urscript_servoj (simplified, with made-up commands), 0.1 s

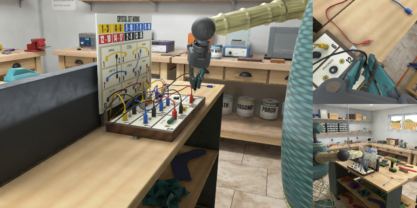R joints 127 65 50 124 -102 -82 105, 650 -389 969, 25 -27 -93, -74 -68 0, 11. Torso joints 604. Base. Camera 52 684 1219, 57 -77 -27, -80 -60 2
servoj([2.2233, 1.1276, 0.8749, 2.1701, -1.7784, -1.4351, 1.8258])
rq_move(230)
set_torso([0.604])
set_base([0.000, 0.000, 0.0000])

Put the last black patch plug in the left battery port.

servoj([2.2792, 1.1526, 0.9111, 2.1769, -1.7311, -1.4536, 1.6712])
rq_move(250)
set_base([0.000, 0.000, -0.0003])
